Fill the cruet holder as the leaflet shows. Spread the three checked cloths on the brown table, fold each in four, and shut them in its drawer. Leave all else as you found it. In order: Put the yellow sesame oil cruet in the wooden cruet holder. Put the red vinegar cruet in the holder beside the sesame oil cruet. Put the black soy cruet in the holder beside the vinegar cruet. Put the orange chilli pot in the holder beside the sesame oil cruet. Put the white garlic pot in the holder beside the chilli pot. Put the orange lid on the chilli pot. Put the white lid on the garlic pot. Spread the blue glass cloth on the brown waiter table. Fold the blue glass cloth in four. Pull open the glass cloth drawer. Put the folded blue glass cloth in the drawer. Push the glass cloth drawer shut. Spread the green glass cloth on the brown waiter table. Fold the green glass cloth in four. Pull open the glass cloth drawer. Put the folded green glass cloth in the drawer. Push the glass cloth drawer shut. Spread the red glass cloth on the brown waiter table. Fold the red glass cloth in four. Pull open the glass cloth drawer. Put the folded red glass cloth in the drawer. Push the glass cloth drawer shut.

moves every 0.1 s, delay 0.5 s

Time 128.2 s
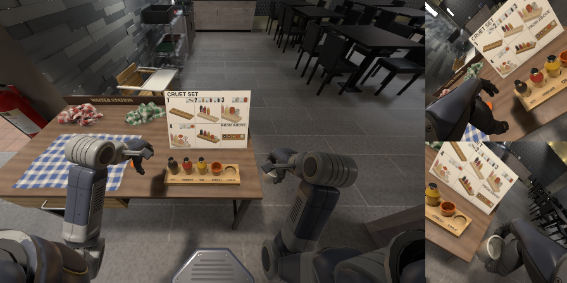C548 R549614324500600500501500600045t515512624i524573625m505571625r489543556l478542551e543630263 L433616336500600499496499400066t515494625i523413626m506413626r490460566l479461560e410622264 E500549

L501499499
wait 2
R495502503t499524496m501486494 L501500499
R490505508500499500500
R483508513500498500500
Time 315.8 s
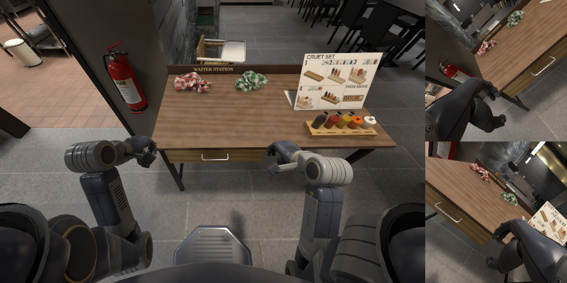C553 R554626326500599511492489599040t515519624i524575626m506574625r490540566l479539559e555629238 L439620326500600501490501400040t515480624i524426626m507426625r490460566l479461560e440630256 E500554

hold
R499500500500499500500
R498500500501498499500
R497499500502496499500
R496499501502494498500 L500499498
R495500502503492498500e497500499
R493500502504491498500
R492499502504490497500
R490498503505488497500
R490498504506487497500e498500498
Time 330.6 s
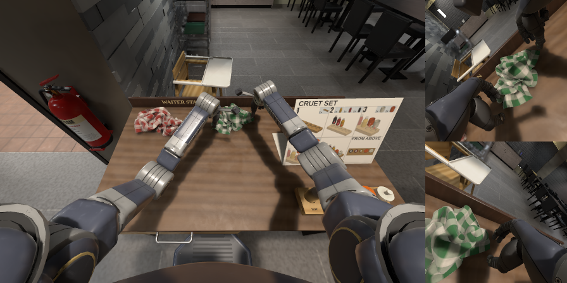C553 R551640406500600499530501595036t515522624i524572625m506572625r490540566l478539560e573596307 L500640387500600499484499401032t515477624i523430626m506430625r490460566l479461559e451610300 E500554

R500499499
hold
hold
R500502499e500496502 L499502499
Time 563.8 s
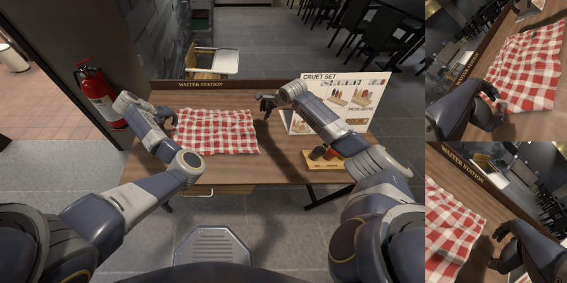C553 R560629392500600500500500600041t515519624i524574625m507574625r490540566l478539559e597585297 L446635375500600501435500424036t515478624i523428626m506427625r490460566l478461560e476598302 E500554

L503502494500505499500e501498501
L501501497500502500500
L500499498500501500500
hold
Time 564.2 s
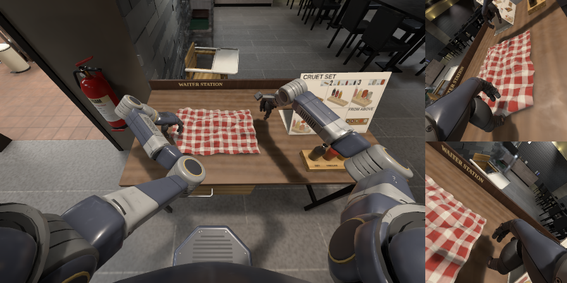C553 R560630392500600500500500600041t515519624i524574625m507574625r490540566l478539559e597585297 L451638368499600501419500441036t515478624i523428626m506427625r490460566l478461560e476602299 E500554

hold
L499503499
L499508499
L499514499
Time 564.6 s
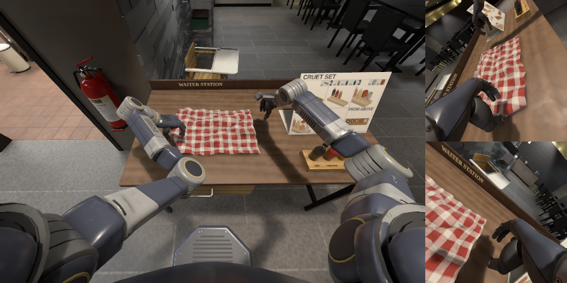C553 R560630392500600500500500600041t515519624i524574625m507574625r490540566l478539559e597585297 L453639364500600501413500451036t515478624i523428626m506427625r490460566l478461560e476602298 E500554

L499518499
L499520499
L498520499
L499519498
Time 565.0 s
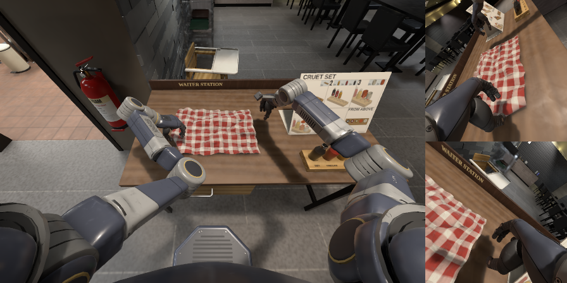C553 R560630392500600500500500600041t515519624i524574625m507574625r490540566l478539559e597585297 L453640364500600501413500452036t515478624i523428626m506427625r490460566l478461560e476602298 E500554

L499517498
L499512499500500500500
L499507499
hold
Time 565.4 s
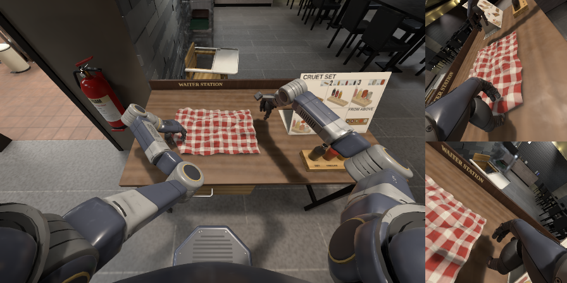C553 R560630392500600500500500600041t515519624i524574625m507574625r490540566l478539559e597585297 L453647364500600500413500452036t515478624i523428626m506427625r490460566l478461560e475605296 E500554

L500501499
hold
hold
hold
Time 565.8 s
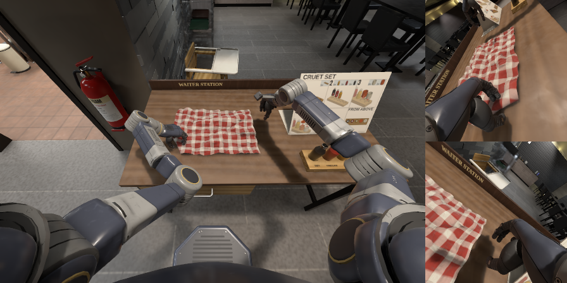C553 R560630392500600500500500600041t515519624i524574625m507574625r490540566l478539559e597585297 L453655364500600500413500451036t515478624i523428626m506427625r490460566l478461560e473607295 E500554

L499500499
L499502499
L499503499
L499503499
L499502499
L499503499i500499500
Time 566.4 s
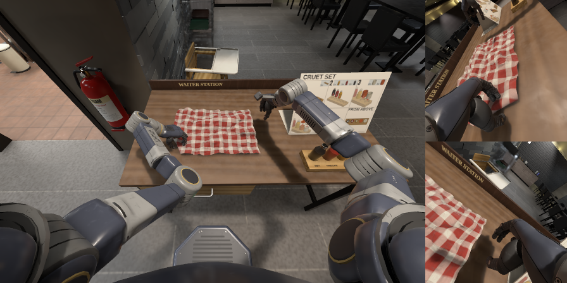C553 R560630392500600500500500600041t515519624i524574625m507574625r490540566l478539559e597585297 L453655364500600500413500451036t515478624i523428626m506427625r490460566l478461560e473608294 E500554

hold
L499503499
hold
hold
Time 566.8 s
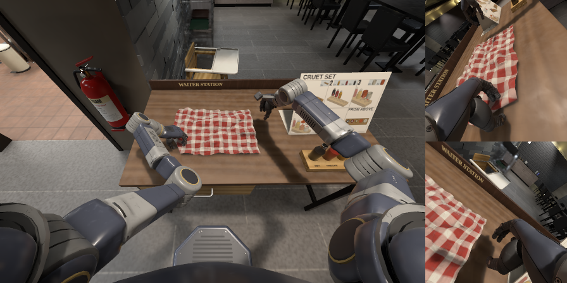C553 R560630392500600500500500600041t515519624i524574625m507574625r490540566l478539559e597585297 L453656364500600500413500451035t515478624i523428626m506428625r490460566l478461560e473608294 E500554

Lt500496500i500505500m500504500
hold
Lt500496500i500505500m500504500
Lt500496500i500505500m500504500
Li500505500m500504500
Lt500497500i500505500m500504500
Lt500497500i500506500m500504500
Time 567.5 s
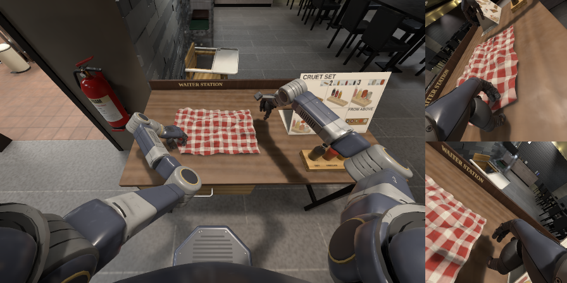C553 R560630393500600500500500600041t515519624i524574625m507574625r490540566l478539559e597585297 L453657365501600501413501452035t515478624i523429625m506428625r490460566l478461560e473608294 E500554

Lt500496500m500504500
Li500506499m500504500
L498504498t499496500i500506499m500504500
Lt499496500i500505500m500504500
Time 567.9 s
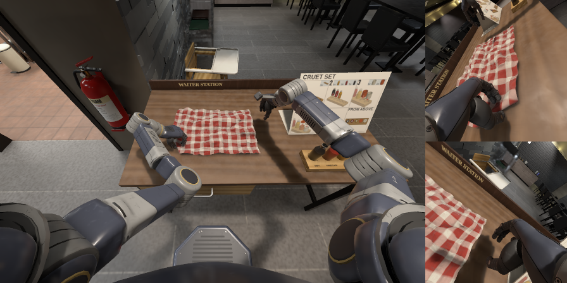C553 R560630392500600500500500600041t515519624i524574625m507574625r490540566l478539559e597585297 L453657365501600501413501451023t515473624i524435626m506434625r490460566l478461560e473608294 E500554

Lt500496500i500504500m500504500
Lt500496500i500504500m500504501
Lt500496500i500505500m500504500
Lt500495500i500505500m500504500
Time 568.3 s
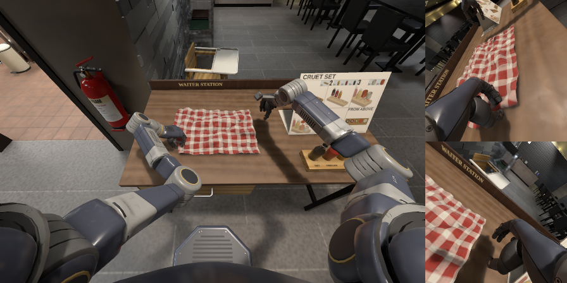C553 R560630392500600500500500600041t515519624i524574625m507574625r490540566l478539559e597585297 L453657365501600501413501451014t516469624i524440625m506439625r490460566l478461560e473608294 E500554

Lt500495500i500505499m500505500
Lt500493500i500505499m500505500
Lt501490497i498505498m500503498
L498504498t502478491i496512495m499509495r500500498l501500498
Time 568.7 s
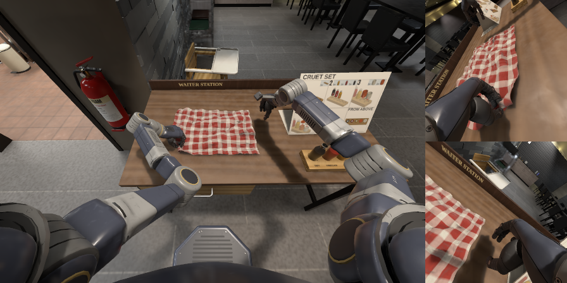C553 R560630393500600500500500600041t515519624i524574625m507574625r490540566l478539559e597585297 L453657365501600501413501451005t515465624i524446625m506444625r490460566l478461560e473608294 E500554

Lt503467484i494517492m498514492r500500497
Lt504465483i493518492m498515492r500500497l501500497
Lr500500497
Lr500500497l501500497
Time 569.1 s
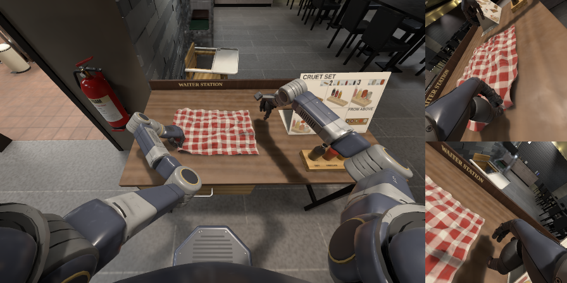C553 R560630393500600500500500600041t515519624i524574625m507574625r490540566l478539559e597585297 L453656365500600501413501451000t515464626i525449626m507448626r490460566l478461560e473608294 E500554

Lr500500497
Lr500500497l500500498
Lr500499497l500500498
Ll500499498
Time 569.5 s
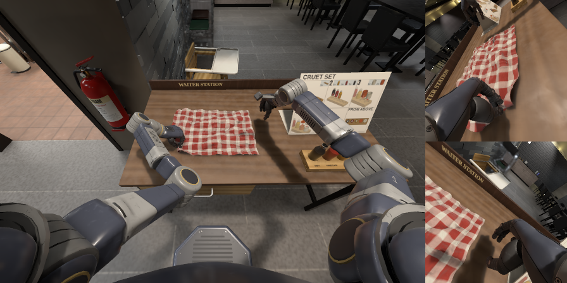C553 R560630393500600500500500600041t515519624i524574625m507574625r490540566l478539559e597585297 L453657365500600501413501451000t515463625i524449626m508449624r490460564l479461558e473608294 E500554

Lr500499498l500499498
hold
Lr499499499l500499499
hold
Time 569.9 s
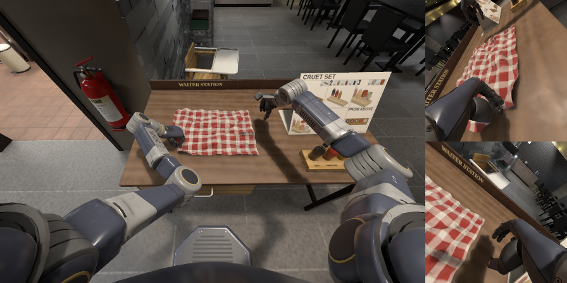C553 R560630393500600500500500600041t515519624i524574625m507574625r490540566l478539559e597585297 L453657365500600501413500451000t515463625i526450626m507449625r490460560l479461555e473608294 E500554

L498504499r500499499l500499499
Lr500498499
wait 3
L498501499499500501500
L499498499498500502500
L500494499498499504500
L501489500497500505500
L502484500497500506500
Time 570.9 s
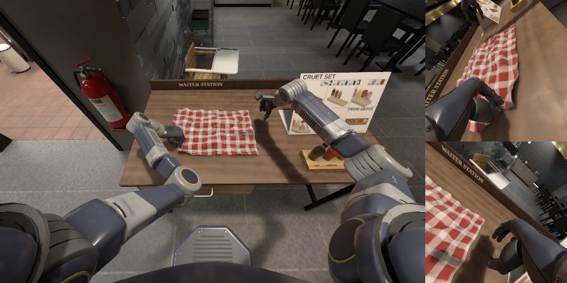C553 R560630393500600500500500600041t515519624i524574625m507574625r490540566l478539559e597585297 L453657365500600501413500451000t515463625i526450626m507449625r490457556l478459551e473608295 E500554

L502483500496500507500
L502483500496500507500
L502483501496500506500
L502483501496500506500
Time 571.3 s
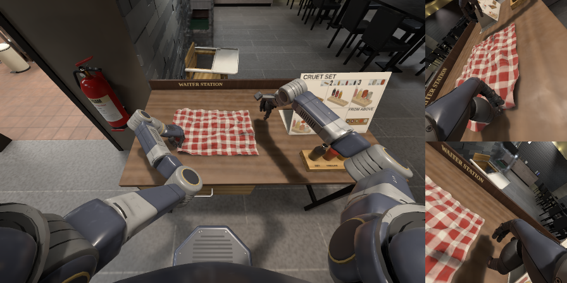C553 R560630392500600500500500600041t515519624i524574625m507574625r490540566l478539559e597585297 L453655364496600497413495451000t515463625i526450626m507449625r490457556l478459551e474608294 E500554

L502484500496500507500
L502485500497500506500
L501487500498500505500
L500492499498500503500e503493505
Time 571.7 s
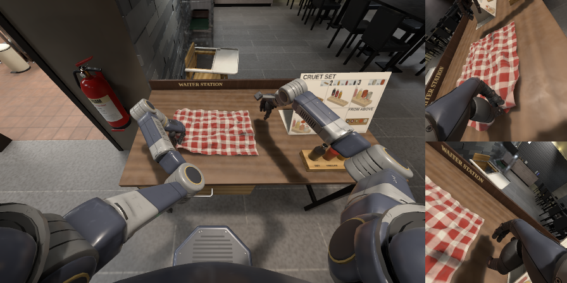C553 R560629392500600500500500600041t515519624i524574625m507574625r490540566l478539559e597585297 L454649365487599492414485452000t515463625i526450626m507449625r490457556l478459551e475605296 E500554

L500495500498500502500
L500497500
hold
hold
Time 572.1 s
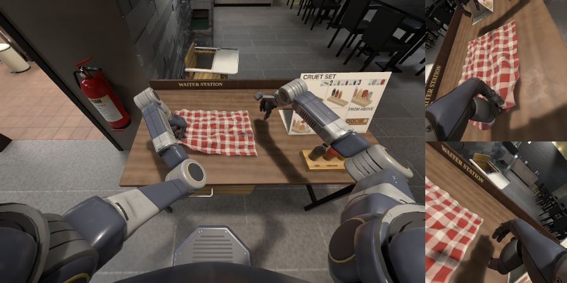C553 R560630392500600500500500600041t515519624i524574625m507574625r490540566l478539559e597585297 L455641365477596487416473453000t515463625i526450626m507449625r490457556l478459551e476603297 E500554

L499501498
L499504498
L499506499500500501500
L499508499
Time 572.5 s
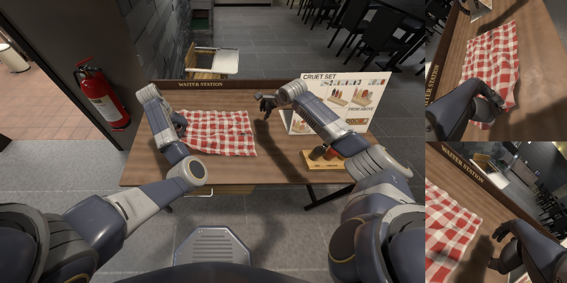C553 R560629392500600500500500600041t515519624i524574625m507574625r490540566l478539559e597585297 L455639365474595485417470453000t515463625i526450626m507449625r490457556l478459551e477600299 E500554

L499510498500501501500
L498512498500501502500
L499511499499500502500
L500511499
L501511500
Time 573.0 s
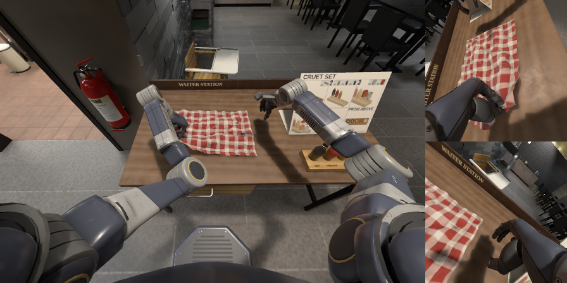C553 R560629392500600500500500600041t515519624i524574625m507574625r490540566l478539559e597585297 L455640365473595485417469453000t515463625i526450626m507449625r490457556l478459551e477601298 E500554

L502510501501500499500
L503508501502500498500
L504508502502500498500
L504507501502500498500
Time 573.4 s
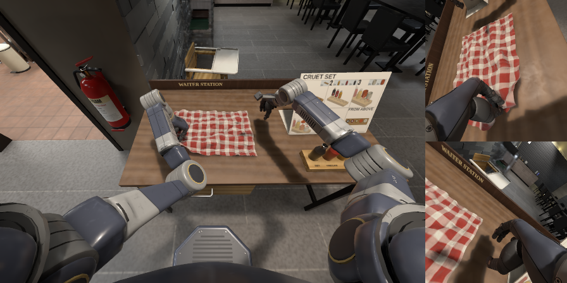C553 R560629392500600500500500600041t515519624i524574625m507574625r490540566l478539559e597585297 L455645365471594484417467454000t515463625i526450626m507449625r490457556l478459551e477603297 E500554

L503505501502500497500
L502503500502500496500
L500502500502500496500
L500501500502500496500
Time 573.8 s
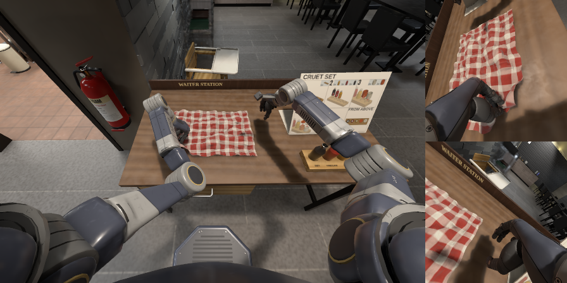C553 R560629392500600500500500600041t515519624i524574625m507574625r490540566l478539559e597585297 L456650366472595485417468454000t515463625i526450626m507449625r490457556l478459551e476604296 E500554

L500501499502500496500
L500501499502500496500
L499500499502500497500
L499500499502500497500
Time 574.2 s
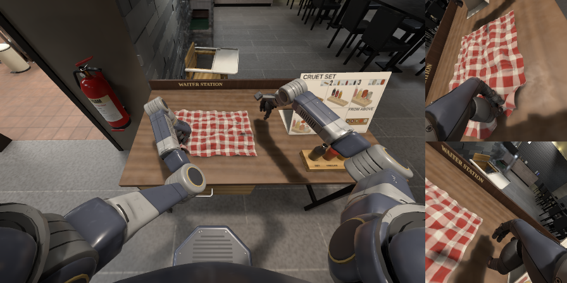C553 R560629392500600500500500600041t515519624i524574625m507574625r490540566l478539559e597585297 L458653367476596487416473453000t515463625i526450626m507449625r490457556l478459551e476605295 E500554

L499501499502500496500
L499501499503500496500
L499501499503500496500e501498501
L500501499502500496500
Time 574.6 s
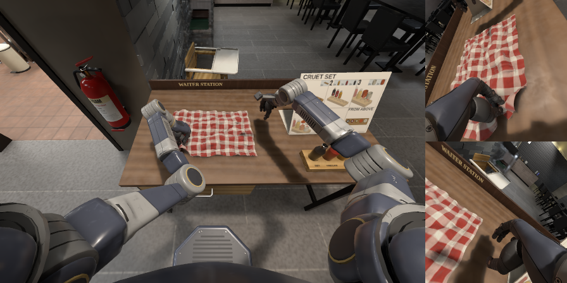C553 R560629392500600500500500600041t515519624i524574625m507574625r490540566l478539559e597585297 L458653367482598490415479452000t515463625i526450626m507449625r490457556l478459551e476606295 E500554

L501500499502500497500
L500501499502500497500
L500501499502501496500
L499501499502501496500
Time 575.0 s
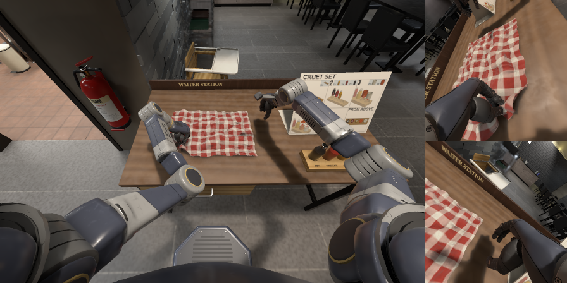C553 R560629392500600500500500600041t515519624i524574625m507574625r490540566l478539559e597585297 L458654367487599493414486452000t515463625i526450626m507449625r490457556l478459551e475606294 E500554

L499500499502500496500
L499500499502499497500
L500500499501500497500
L500500499501500498500
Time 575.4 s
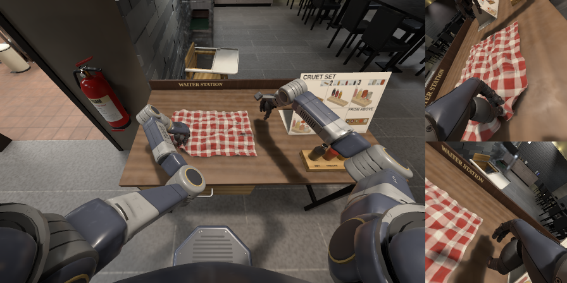C553 R560630392500600500500500600041t515519624i524574625m507574625r490540566l478539559e597585297 L459654367492600496413491451000t515463625i526450626m507449625r490457556l478459551e476606294 E500554

L499500500501500499500
hold
hold
hold
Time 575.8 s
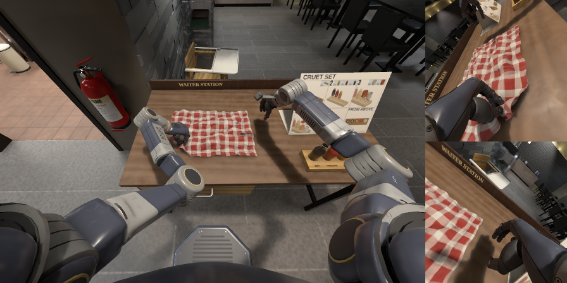C553 R560630392500600500500500600041t515519624i524574625m507574625r490540566l478539559e597585297 L459655367498600499413498451000t515463625i526450626m507449625r490457556l478459551e475607294 E500554

L500500499
L500501499
L500502498
L499502498
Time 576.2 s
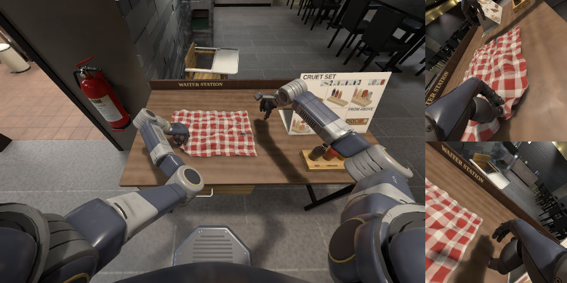C553 R560630392500600500500500600041t515519624i524574625m507574625r490540566l478539559e597585297 L459655368500600500413500451000t515463625i526450626m507449625r490457556l478459551e475607294 E500554

L499502499
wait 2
Lt504465484i493516493
L498500498t503476490i495508497m499506496r500501502l500501501
L496500497t501497497i499492500m500491500r500501504l501502506
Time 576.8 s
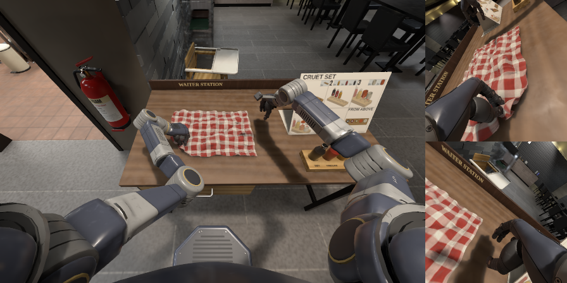C553 R560630392500600500500500600041t515519624i524574625m507574625r490540566l478539559e597585297 L459656367500600500413500451000t515463625i526450626m507449625r490457556l478459551e475607294 E500554

L496501497t501513499i501482500m500480501r500503507l501502505
L496501497t501517500i500481500m500480502r500502507
L496500497t500518501i500485499m500487501r500501505l500500502
L495499497t500507500i500494499m500496500r500500502
L496499497t500501500r500500502l500500502
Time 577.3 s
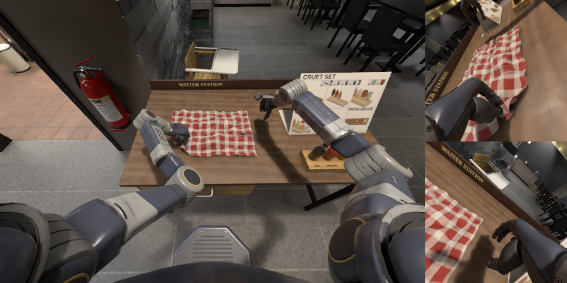C553 R560630392500600500500500600041t515519624i524574625m507574625r490540566l478539559e597585297 L459656367500600500413500451000t514463625i524449626m506449624r490458557l478459552e474607294 E500554

L496499497m500501500
L496500497t500499500l500500502
L496501498t500499500
L496502498l501500501
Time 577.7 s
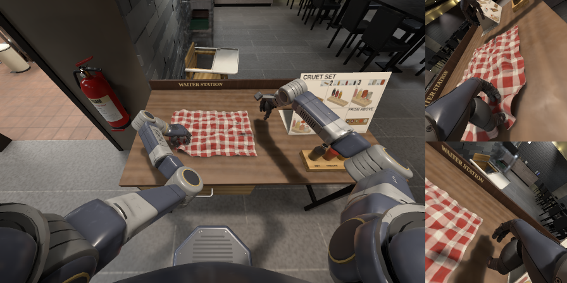C553 R560630392500600500500500600041t515519624i524574625m507574625r490540566l478539559e597585297 L457656366500600500413500451035t515479624i524429625m506428626r490460565l478461557e474608294 E500554

L497502497
hold
L498501498
hold
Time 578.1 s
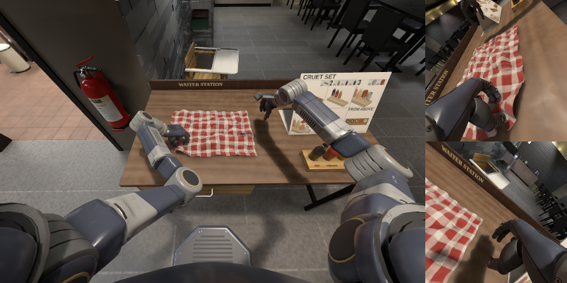C553 R560630392500600500500500600041t515519624i524574625m507574625r490540566l478539559e597585297 L456656366500600500413500451035t515478624i524428625m506429625r490460566l478461559e473608293 E500554

Lt500502501
Lt500508501i500496501m500495500
L497501497t500513500i500492500m500491500
L495501494t500514500m500493500
L494501493t501511500
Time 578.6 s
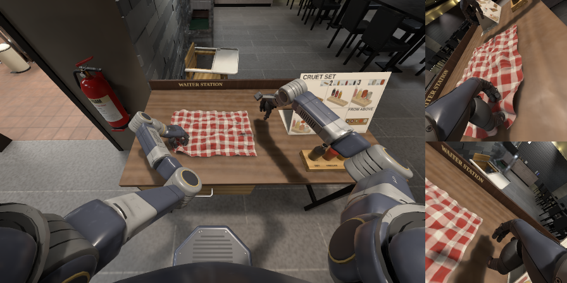C553 R560630392500600500500500600041t515519624i524574625m507574625r490540566l478539559e597585297 L455657365500600501413500451032t515476624i524428625m506429625r490460566l479461560e473608294 E500554

L495501493t501507500
L495501493
L495502492t500499500m500501500
L494502492t501489499i499504500m500504499r500500498l500500499
L494502493t501479498i499508500m500509498r500500497l500500497
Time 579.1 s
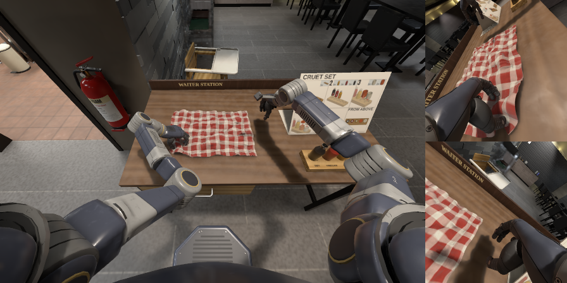C553 R560630392500600500500500600041t515519624i524574625m507574625r490540566l478539559e597585297 L454657365500600500413500451046t515484624i524423625m506422625r490460566l479461560e473609293 E500554

L494502493t503474496i499511499m500511497r500500497
L495502493t502484498m500508499r500500497l501500497
L495502493t500496499i500506499m500505500r500500497
L495501493t499503501i500504500m500502501r500500497l501499498
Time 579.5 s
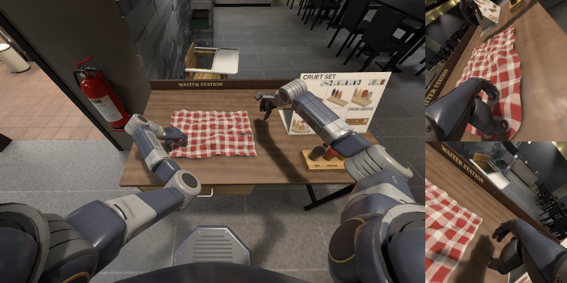C553 R560630392500600500500500600041t515519624i524574625m507574625r490540566l478539559e597585297 L452657362500600501413500451056t515491624i524420625m506420625r490460566l479461560e472610292 E500554

L496501495t499505502i500502501m500501501r500500497l500500498
Lt500505502m500500501l500500498
Lr500499499l500499499
Lm500501501r499498500l500499501
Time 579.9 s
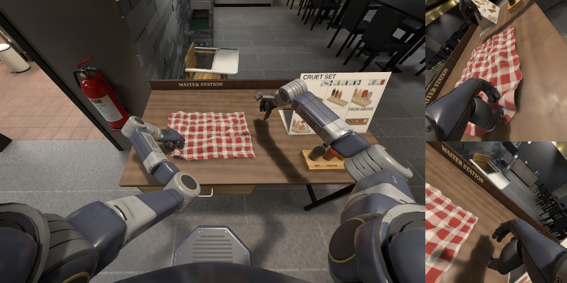C553 R560630392500600500500500600041t515519624i524574625m507574625r490540566l478539559e597585297 L450657359500600501413500451021t516466621i523430624m506431623r490460563l479461556e472611291 E500554

L499501498t500503501i501501500r499499502l500500502
L499494498l500501502
L499486499r500500503l500501502
L499475501t500505500i500496500m500495500
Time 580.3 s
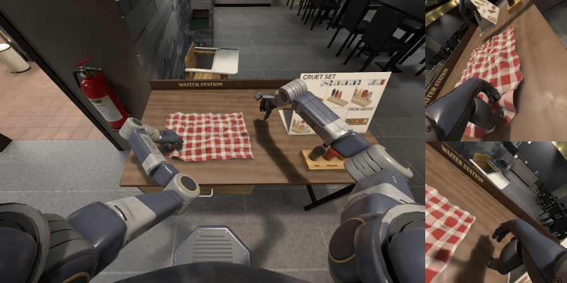C553 R560630392500600500500500600041t515519624i524574625m507574625r490540566l478539559e597585297 L449657358500600501413500451022t515470623i523432625m506433624r490460559l479460553e471612290 E500554

L497469503499498500500t500513500i500488500m500487500r500500502l500500502
L494474508499492500500m500488500r500500502
L491482514500486500500i500493500r500500502l501500502e504488512
L489487517500483500500r500500502e505488511
L488489518500482500500
